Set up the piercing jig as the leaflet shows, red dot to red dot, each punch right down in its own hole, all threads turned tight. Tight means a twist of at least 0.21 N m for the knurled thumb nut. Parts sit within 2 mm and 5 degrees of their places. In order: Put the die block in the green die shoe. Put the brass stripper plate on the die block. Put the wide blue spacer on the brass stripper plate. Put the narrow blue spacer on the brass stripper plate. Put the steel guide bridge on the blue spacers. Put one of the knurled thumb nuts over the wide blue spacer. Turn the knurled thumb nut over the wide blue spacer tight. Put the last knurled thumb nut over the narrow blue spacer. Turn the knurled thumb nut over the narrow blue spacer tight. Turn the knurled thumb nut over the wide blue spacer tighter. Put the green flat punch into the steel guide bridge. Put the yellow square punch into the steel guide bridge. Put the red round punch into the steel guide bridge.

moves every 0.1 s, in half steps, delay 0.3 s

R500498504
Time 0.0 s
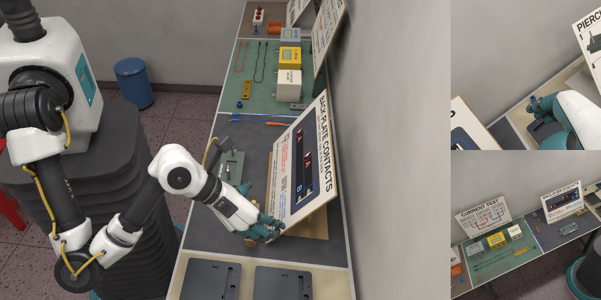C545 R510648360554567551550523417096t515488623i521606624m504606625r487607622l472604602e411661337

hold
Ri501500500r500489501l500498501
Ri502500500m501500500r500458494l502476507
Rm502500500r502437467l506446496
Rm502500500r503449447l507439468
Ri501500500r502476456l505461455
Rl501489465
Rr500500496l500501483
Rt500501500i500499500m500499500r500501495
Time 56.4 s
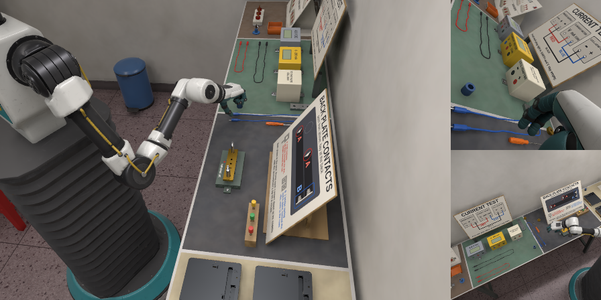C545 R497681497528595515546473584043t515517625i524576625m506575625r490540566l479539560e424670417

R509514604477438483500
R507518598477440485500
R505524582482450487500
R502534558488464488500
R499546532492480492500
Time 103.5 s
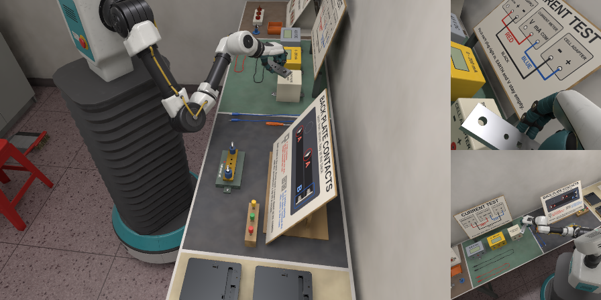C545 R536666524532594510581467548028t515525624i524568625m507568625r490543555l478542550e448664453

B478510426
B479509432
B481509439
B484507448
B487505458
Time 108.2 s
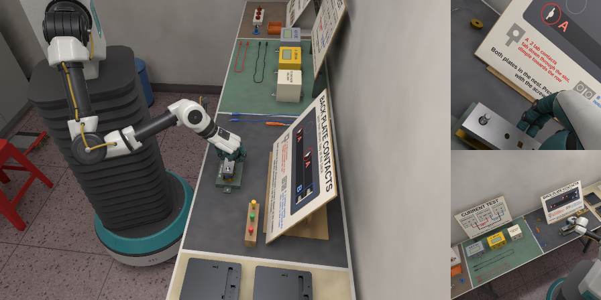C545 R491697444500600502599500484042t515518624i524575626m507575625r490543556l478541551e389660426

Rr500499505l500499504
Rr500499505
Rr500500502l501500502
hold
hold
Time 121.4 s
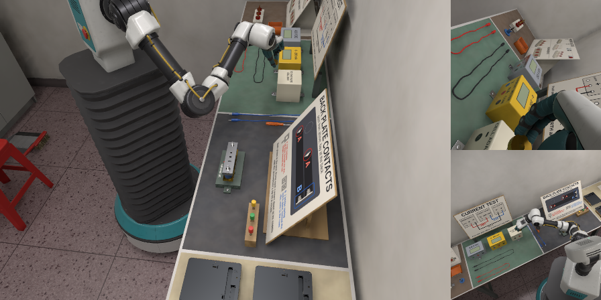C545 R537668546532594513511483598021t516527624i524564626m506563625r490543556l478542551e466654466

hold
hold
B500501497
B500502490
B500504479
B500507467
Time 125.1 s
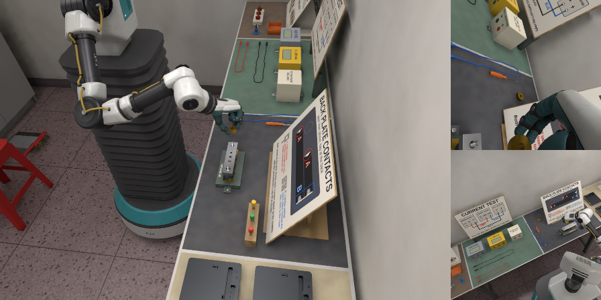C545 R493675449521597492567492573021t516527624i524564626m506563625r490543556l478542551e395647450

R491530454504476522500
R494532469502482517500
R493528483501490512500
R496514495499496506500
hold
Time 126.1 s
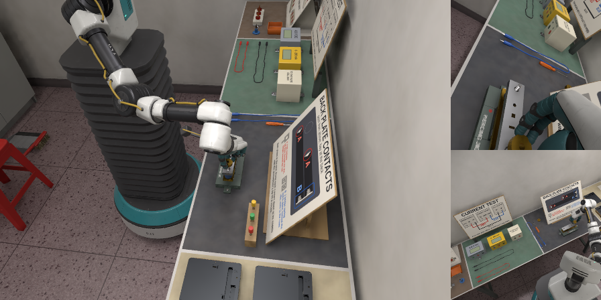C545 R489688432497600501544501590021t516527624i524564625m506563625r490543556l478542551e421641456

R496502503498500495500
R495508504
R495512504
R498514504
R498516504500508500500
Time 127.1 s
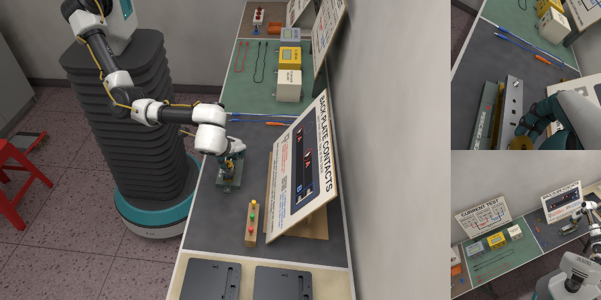C545 R489691432500600499558501582021t513527624i524562625m506562624r490543556l478542551e413644455

R498496504499592497500
R498496504498592499500
R500496504498592499500
R500496504498596499500
R500496504498600499500
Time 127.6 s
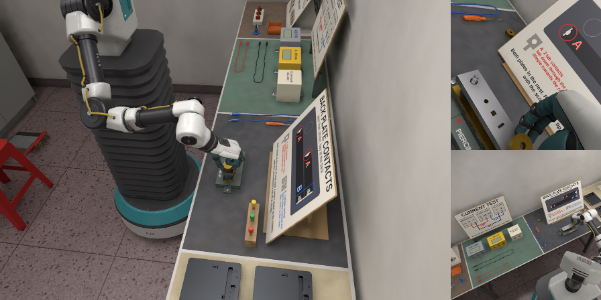C545 R489693432499600500599501513021t515528624i524564626m506563625r490543556l478542551e392652455

R500496504498606499500
R500496504498610499500
R500496504498616499500
R500496504499618502500
R501496503499620502500
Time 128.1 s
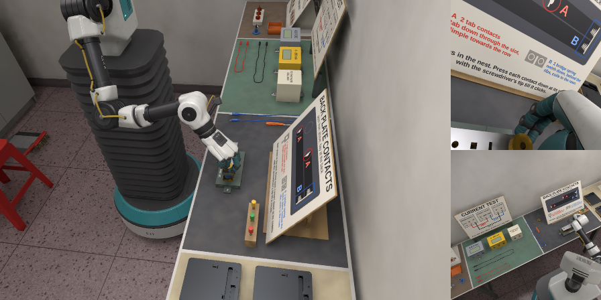C545 R489693432500600501570501429021t515528624i524564626m506563625r490543556l478542551e397665473

R501496503499620502500
R500496504499618502500
R500494504499584502500
R500494504499538502500
hold
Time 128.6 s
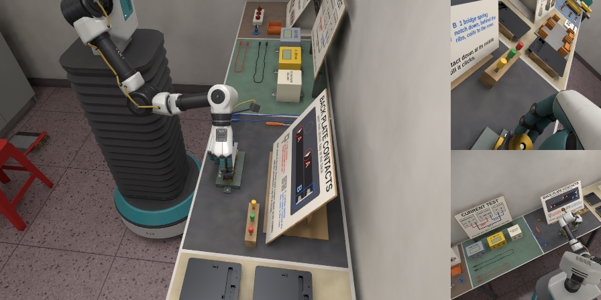C545 R489693432501600501472501404021t514528624i524564626m506563625r490543556l478542551e423661488

hold
R499494502500484500500t503510498i499492498m500496499
R500494500500464500500t500502500i500498500m500499500
R500494500500434500500t499499500i500501500m500502500
R500496500500408500500t499497500i500504500m500504500
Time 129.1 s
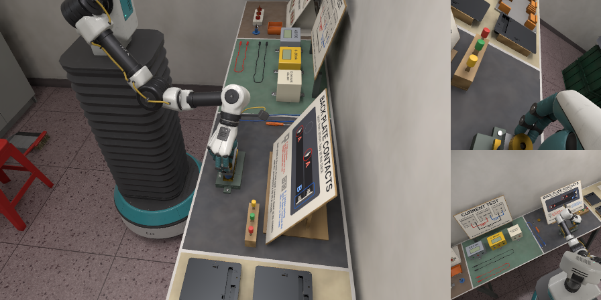C545 R489693432500600500460500409021t514528624i524564626m505563625r490543556l478542551e427659488

R500496500500394500500t500496500i500505500m500505500
R497496501500390500500i500504500
R497496501500388500500
R498496504501390498500
R498498504501390498500t501501500i499501500m500501500r500500503l500500502
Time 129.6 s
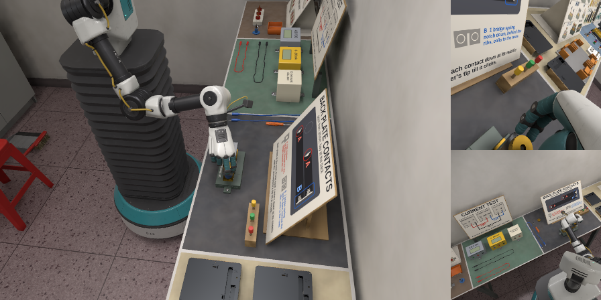C545 R489692431499600500537500407031t514523624i525569626m505568625r490543556l478542551e407666481

R498498504503392499500m501501500r500498506l500499503
R499496502503398499500i499500499r500499504l501497504
R499496502503406499500r500498505l501498505
R499498502503408499500r500499504l500500503
R500496500502410501500r500498503l500500503
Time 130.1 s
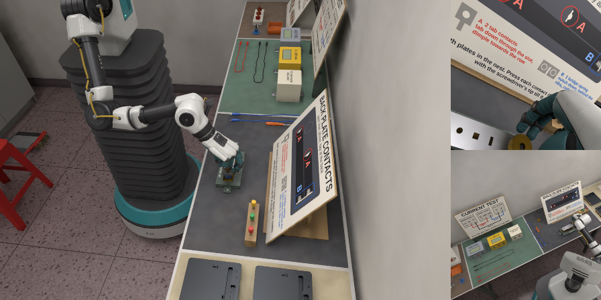C545 R489692432500600500598500480032t514523624i524570626m506570625r490542561l478540554e390657459

R498496499502410501500r500500502
R498496499502406501500r500500502
R499496502503406499500l501500501
R500496504503412499500
R500496504500420500500
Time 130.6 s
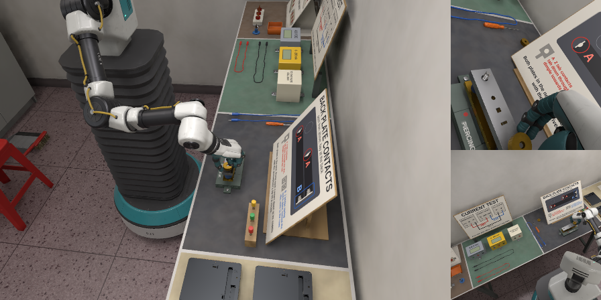C545 R489693431499600499581501559032t515523624i523570625m506570625r490540565l478539558e402648453

R498494504499430502500
R497494505499454502500
R495494504499480502500
R495496502499496502500
hold
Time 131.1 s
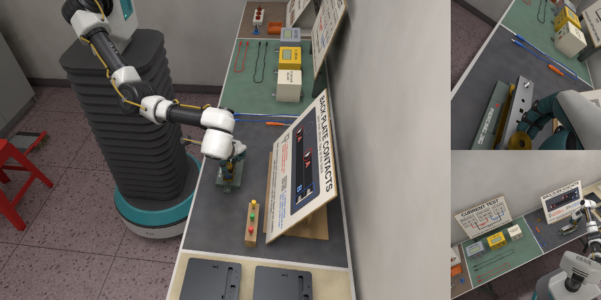C545 R490692431500600500528499596032t515523624i523570625m506570625r490540566l479539559e426638458

hold
hold
hold
R495496504
R494494503
hold
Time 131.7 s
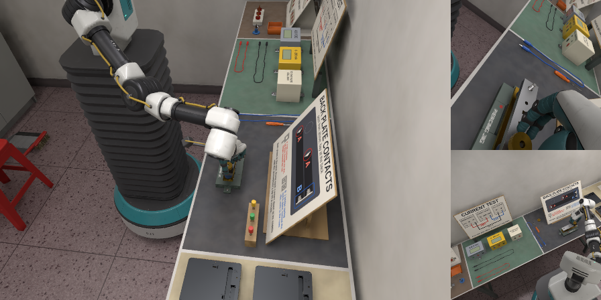C545 R489693431500600500526500596032t515523624i523570625m506570625r490540566l479539559e428637459

hold
hold
R497496505500506500500t500505500i500496500m500495500
R497498505498516499500
R496498503498544499500i500496500
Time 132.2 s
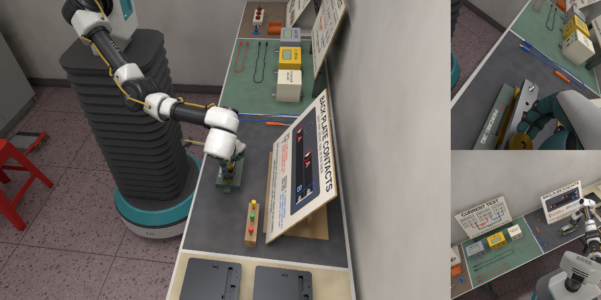C545 R489692431499600500527500596032t515523624i523570625m506570625r490540566l479539559e427638458

R497496501498570499500t501503499i501500500m500499499
R496496503500582500500t502509498i500498499m500497498r500500498l500500499
R498496504501588498500t502514496i499495498m499493497r500500497l500500497
R499496502499592497500i499494498m499491496
R501496503499592497500t501513496i499494498r500500497l501500497
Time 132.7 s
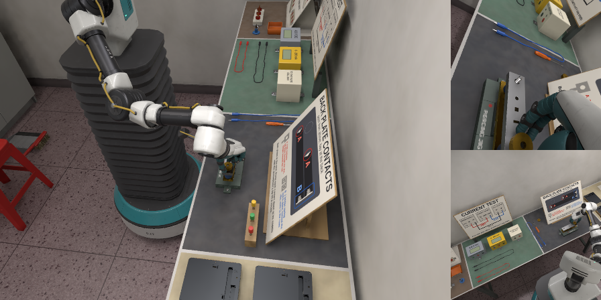C545 R489693431499600499565501576024t515528624i524567625m507567625r490541566l479539559e409646454

R501496503499592497500t501508498i499496499m500493498r500500497l501501498
R501496503501594498500t501510497i499495499m500493498l501501498
R501496503500594500500t501513496i499494499m500491497r500500497l500500498
R501496503498596499500t501515495i499493498l500500498
R502496501498600499500t500515496r500501497l500500498
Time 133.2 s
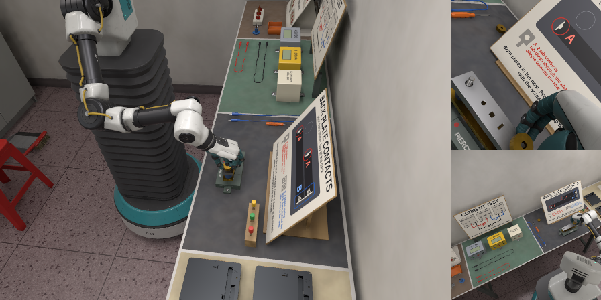C545 R489693432499600500600501503022t516529624i524566625m506566625r490540561l479540555e390653455

R500496500500606500500m500491497l500501498
R500496500499610502500i499494499r500501498
R500496500498614504500t500514496l500501499
R498496499498616504500i499495499m499492497r499501499l500501499
R497496501499616502500t500512497i499496499m499493498
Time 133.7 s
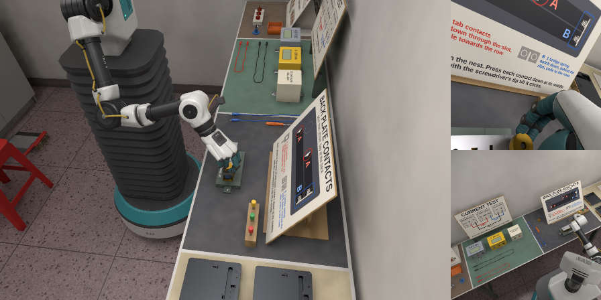C545 R489693432500600501562501422022t515529624i524565625m507566625r490541557l479541552e399666475

R497496501499616502500t500510498i500498499m499495498r500501499
R497496501499612502500t500506499i500499500m500496499r500501499
R496494503498578504500m500497499
R496494503498532504500r500501500l500500501
Rt501506499i499500500r500500501
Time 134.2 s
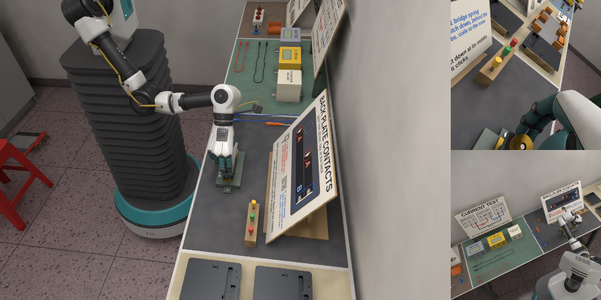C545 R489693432501600501464501407023t514528624i524565625m506565625r490542556l478542551e425660487

hold
Rt500505499m500497499
R496496503498488499500t500503500i500499500m500499500
R497498501499470497500t499500500i501500500m500501500r500500499
R497498501501438498500t499497500i501502500m500503500
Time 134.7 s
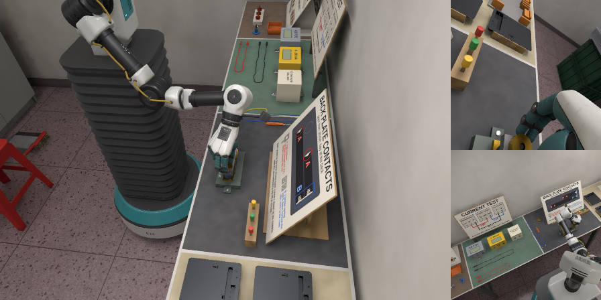C545 R489693432499600500451500413024t515527625i523566625m506566625r490543557l478542552e429657488

R497498501500408500500t499496500i500504500m500505500
R496498503500392500500i500503500m500504500
R499496502500386500500r500500502l500499501
R501496503501386498500t500500499i500501500r500499504
R501496503501384498500r500499503l501498503
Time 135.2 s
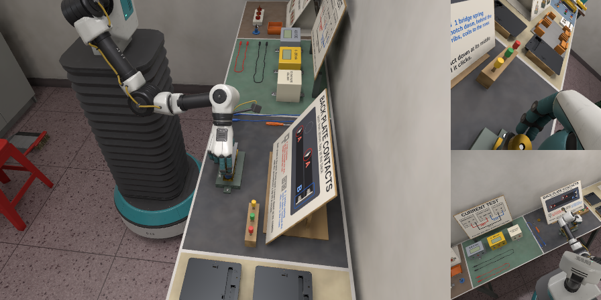C545 R488693431499600500509500400032t515523625i524569625m506570626r490543556l478542552e414665485

R500494504501388498500r500498506l501498504
R502494505501390498500r500499505l501499505
R501494507501394498500r500499505l500500504
R500494504502398496500r500500502
R500494504504404497500r500500502l500500502
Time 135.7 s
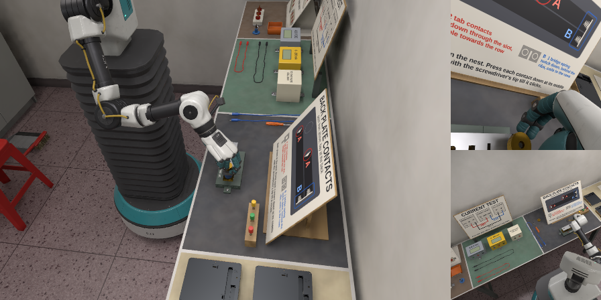C545 R489693431499600500588501453032t515523624i524570625m506570626r490540563l479539556e392661466

R501494503502406496500
R501494503501408498500
R501494503501408498500
R503494504503406499500
R503494504503408499500
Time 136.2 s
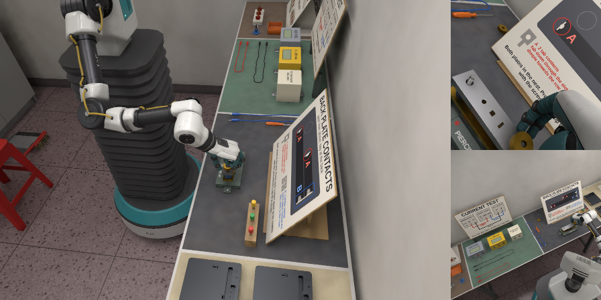C545 R488693431499600499593501537032t515523624i524570625m506570626r490540566l478539559e395650453

R502494505501416498500
R500494504500420500500
R497494505500440500500
R499492506500468500500
hold
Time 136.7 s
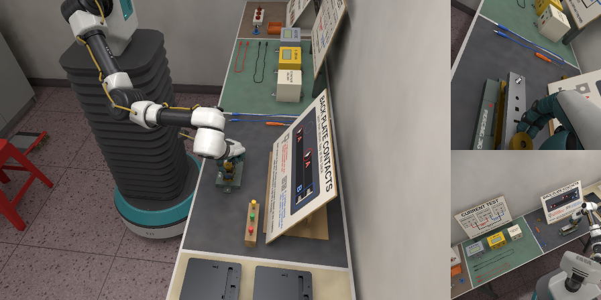C545 R489693431500600500540500592032t515523624i524570625m506570626r490540566l478539560e421641457

R496496503
hold
hold
R498496504500506500500t500504501i500495500m500494500
R498494504500518500500
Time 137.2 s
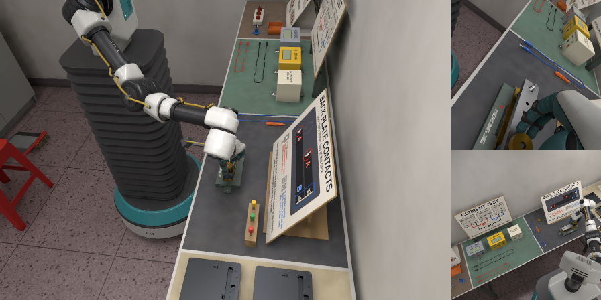C545 R489693431500600500526500597032t515523624i524570625m506570626r490540566l478539560e427638459

R496496500498544499500t500504500
R496496500498568499500i500499500m500499499
R495496502500582500500t501507498i499497499m500497498r500500498l501500499
R496496503500590500500t501510498i499495499m500495498r500500497l501500497
R499496502500592500500t501510497i499495498m500493497
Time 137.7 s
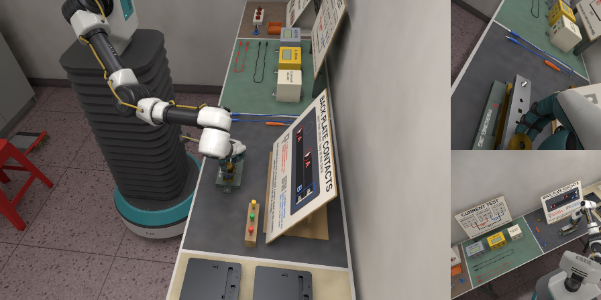C545 R489693432500600499559501581025t515527624i524566626m506567626r490540566l478539560e414644455

R499496502499592497500t501510497i499494498r500500497l501500497
R499496502499592497500t501509497r500500497l501500498
R499496502498592499500t501510498m499493498r500500497l500500498
R501496503498594499500t501512496i499493498m499491497r500500497l500500498
R499496502498596499500t501513496r500500497l500500498
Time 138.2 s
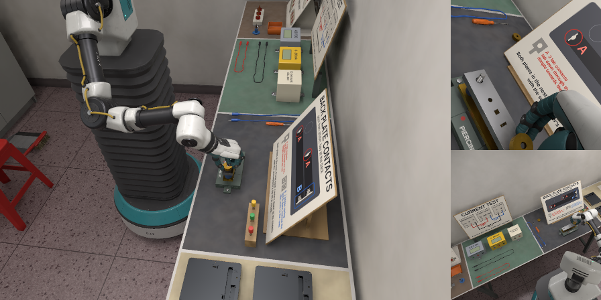C545 R489693432499600500598501519022t515529624i524566625m507567625r490540562l479539556e391651453

R500496500498600499500t501514496i499492498l500501498
R500496500500606500500m500491497r500501498l500501498
R500496500499610502500
R498496499499614502500
R497496501497616501500t500513497i499494499m499493498r499501499l500501499
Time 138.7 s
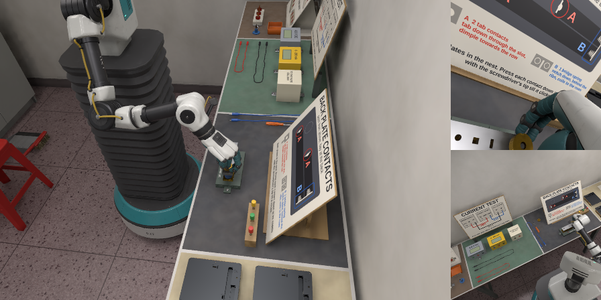C545 R489693432500600501577501436022t515529624i524565625m506566625r491540558l479540553e395664470

R497496501496616503500t500512497i499495499
R497496501498614504500r499501499
R497496501499610502500t500510497i499496499m500495498r500501499l500501499
R497494501497576501500t500509498i499497499
R497494501497534501500t499508498r500501499
